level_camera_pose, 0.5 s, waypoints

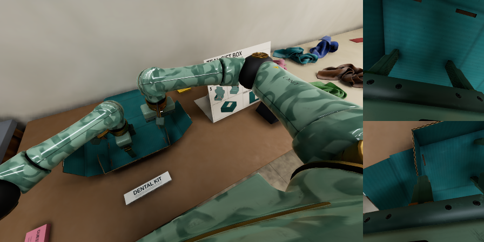R -82 426 313, 0 100 2, -90 1 -43, 0. L -228 511 267, 1 100 0, -43 0 90, 100. Base. Head -25 52. Camera 526, 0 79 62, 100 0 0
R480606328500600502410501457000 L443628317501600500457500590100 B500500500 E500500

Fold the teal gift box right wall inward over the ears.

R470601353496599510410501457000 L443631317502600500456501590100 E501500
